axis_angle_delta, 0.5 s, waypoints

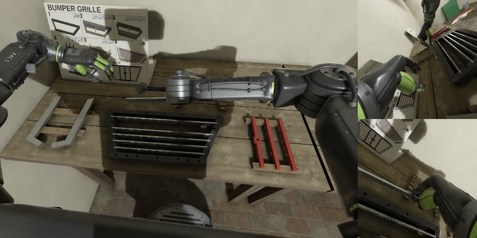R 508 54 87, 17 0 -99, 99 2 17, 0, tips 15 36 124, 25 49 125, 7 51 124, -10 42 59, -22 41 53. L 547 339 118, 6 -42 -91, -15 89 -42, 39, tips 15 -20 124, 24 -74 125, 7 -74 125, -10 -40 66, -22 -39 59. Base. Head 6 55. Camera 96 10 546, 57 6 -82, 11 -99 0

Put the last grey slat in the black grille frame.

right position: -8.3 4.7 -1.5; rotation: 0.09 0.99 0.13 2.6; thumb: 0.4 3.2 -1.5; index: -0.5 -1.4 -0.8; middle: -0.3 -1.4 -0.8; ring: 0.0 0.0 0.0; little: 0.1 0.0 -0.1
left position: 0.0 0.0 0.0; rotation: -0.56 -0.83 -0.01 0.7; gripper: 3.8; thumb: 0.0 0.0 0.0; index: 0.0 0.0 0.0; middle: 0.0 0.1 0.0; ring: 0.0 0.0 0.0; little: 0.0 0.0 0.0
base: 0.0 -0.1 0.0
